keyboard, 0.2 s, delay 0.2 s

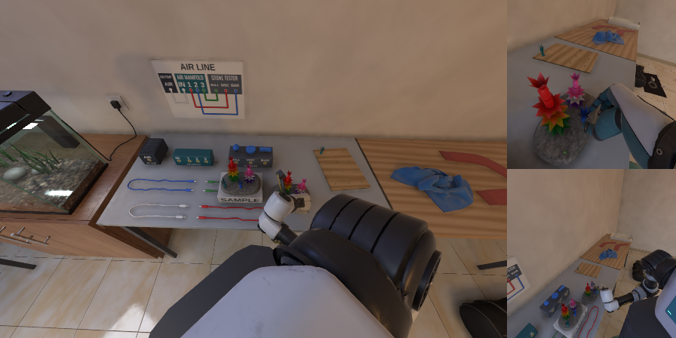R 180 646 356, -3 88 48, 100 0 6, 11, tips 15 29 124, 15 65 126, 6 43 74, -10 40 66, -21 39 59. Base. Head -40 51. Camera 705, 0 78 63, 100 0 0

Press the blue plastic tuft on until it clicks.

> f1 w1
